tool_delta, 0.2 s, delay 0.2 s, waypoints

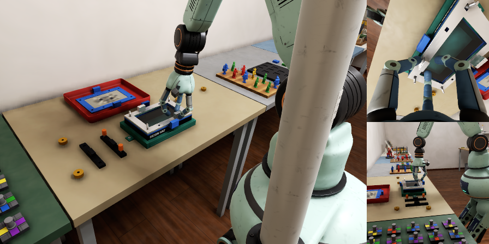R 6 439 722, -11 99 -1, -74 -8 66, 32, tips 0 -24 147, 21 12 146, -21 12 146. Base. Camera 509, 4 55 83, 100 -8 0

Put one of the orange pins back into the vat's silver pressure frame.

R530518473499499500481t500503499i497499500m503499500 B499500500
